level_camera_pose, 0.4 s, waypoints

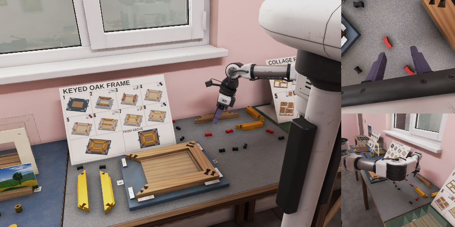R 173 542 1046, -32 95 0, 21 8 97, 50. Base. Camera 613, -2 44 90, 100 5 0
R543636512468595500521508597050 B500500500

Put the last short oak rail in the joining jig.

R552638535458590490478500597050
